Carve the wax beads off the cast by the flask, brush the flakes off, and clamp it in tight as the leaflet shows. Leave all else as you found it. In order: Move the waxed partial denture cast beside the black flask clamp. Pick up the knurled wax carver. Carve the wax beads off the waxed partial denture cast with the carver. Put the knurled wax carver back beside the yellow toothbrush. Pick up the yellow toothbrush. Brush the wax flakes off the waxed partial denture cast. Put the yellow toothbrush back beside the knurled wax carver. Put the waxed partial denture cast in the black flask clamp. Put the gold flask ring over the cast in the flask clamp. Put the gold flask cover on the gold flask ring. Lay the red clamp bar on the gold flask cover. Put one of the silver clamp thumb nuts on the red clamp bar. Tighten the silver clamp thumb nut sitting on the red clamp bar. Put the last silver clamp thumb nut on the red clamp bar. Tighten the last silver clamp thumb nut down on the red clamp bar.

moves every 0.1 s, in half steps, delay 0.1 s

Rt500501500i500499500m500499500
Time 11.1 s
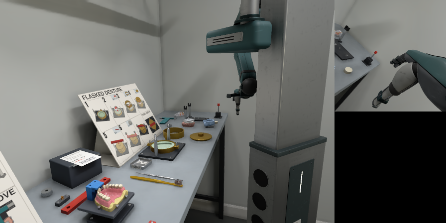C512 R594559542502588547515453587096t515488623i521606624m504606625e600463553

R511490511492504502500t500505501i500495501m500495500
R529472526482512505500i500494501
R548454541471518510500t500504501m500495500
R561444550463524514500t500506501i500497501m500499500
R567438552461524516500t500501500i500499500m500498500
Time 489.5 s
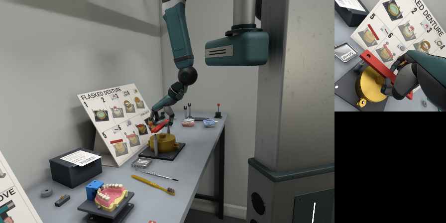C512 R493563467502600502407501536010t518529607i519563608m506545563e512422463

R500514498
R500514498
R502514500
R500514500
R500514500
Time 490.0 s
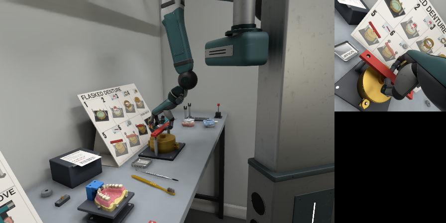C512 R492567467501600501407501537010t518529607i519563608m506545563e510426463

R500514500
R502512500
R502512500
hold
hold
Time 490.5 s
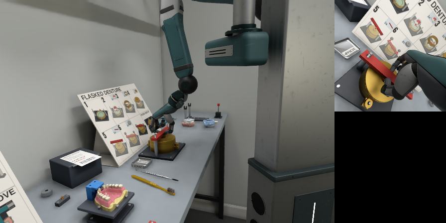C512 R493570467501600501407501537010t518529607i519563608m506545563e509430464

hold
R500500500t500516492i502484491
Rt500506498i501494498
Rt501499500i501501500
Rt500496500i500503500
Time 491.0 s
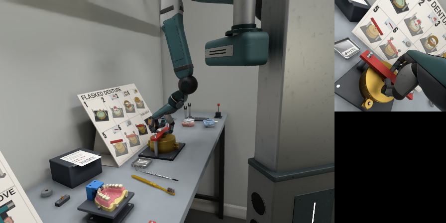C512 R492570467501600501407501537011t518528607i518563609m506545563e509430464

Rt500494500i500505500
Rt499492499i499510499m500499505
Rt499495499i499507499m500498507
Rt499499499m500499507
Ri499500500m500500506
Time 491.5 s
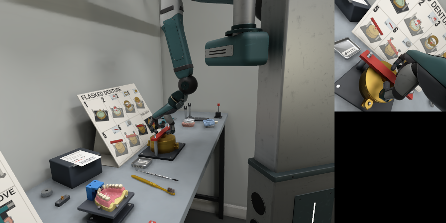C512 R492570467501600501407501537023t517520606i517573608m506543570e509430464

hold
Rm500500503
hold
hold
R500482500
R500466500
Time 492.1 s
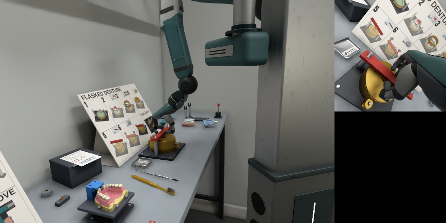C512 R492569467501600501407501537022t517521606i517573608m506543574e509429464

R502464500
R502472500
R500484502
R500494500
hold
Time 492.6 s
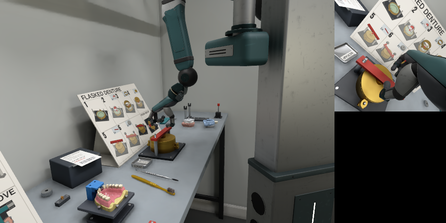C512 R493563467501600501407501537022t517521606i517573608m506543574e512422463

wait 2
Rt501498504i500503506m499500505
Rt501490514i501514515m499502521
Rt500478517i504525516m499523542
Rt499472511i506526508m500555543
Rt500479504i505514502m501553527
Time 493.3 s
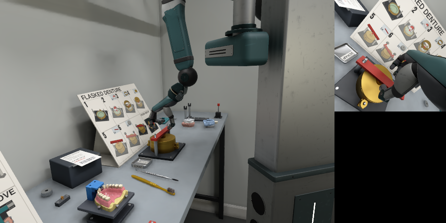C512 R492563467501600501407501537055t517505623i519595625m505555610e512422463

Rt499489500i504505500m502537508
Rt498495499i502503500m501517500
hold
hold
R508500539500510500500t500511501i500486501m500489499
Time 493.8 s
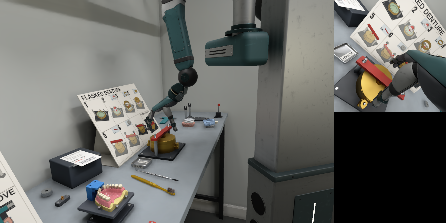C512 R492563467501600501407501537096t515488623i524605624m506605626e512422463

R515500579500522500500i500484501
R520500605500528500500t500514501i500486501m500489500
R521500617500530500500t500512500i500488500m500488500
R517500623502530500500t500512500i500488500m500488500
R515500625502528500500t500512500i500490500m500488500
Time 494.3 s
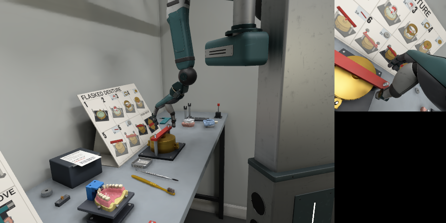C512 R496563490501600500417501556065t515506625i523584626m506588625e521422479

R513500625502524500500t500510500i500495500m500495500
R511498625502522500500t500503500i500497500m500495500
R511498623502522500500t500502500m500496500
R513500623500522500500t500502500i500497500m500497500
R513500623500520500500t500512498i500493499m500494499
